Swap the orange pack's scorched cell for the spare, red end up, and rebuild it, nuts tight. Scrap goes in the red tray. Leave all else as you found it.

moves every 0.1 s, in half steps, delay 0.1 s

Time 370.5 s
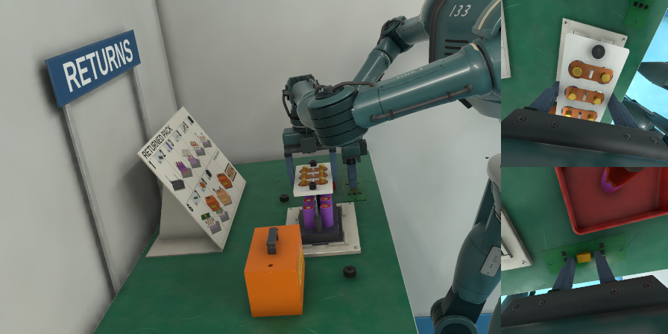C519 R551647590500600500513500599036e599557634 L519619536500600500599500487084e527560460

hold
hold
L502500499
hold
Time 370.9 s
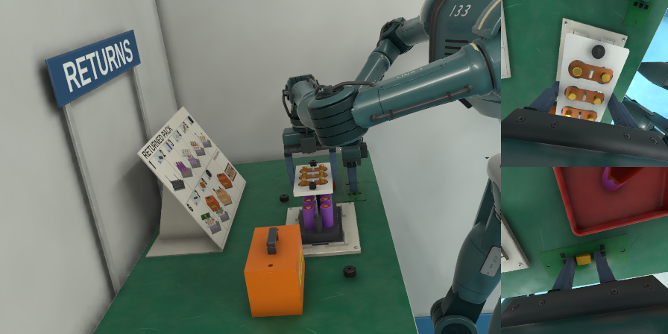C519 R551649590500600500513500599036e598557634 L519619536500600500599500487084e527560460

L500498500
L500496500
L500500500
L500506500
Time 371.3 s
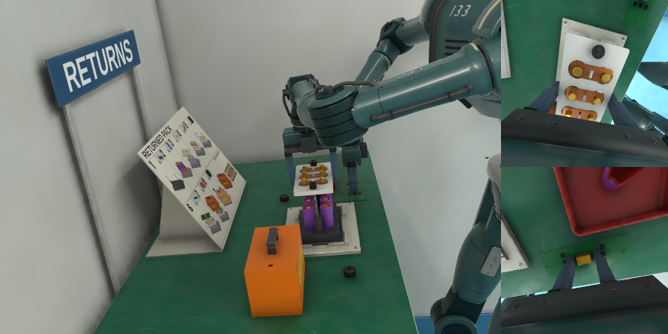C519 R551649590500600500513500599036e598557634 L519619536500600500599500487084e527560460

L500510500
L500512500
L500512500
L500510500
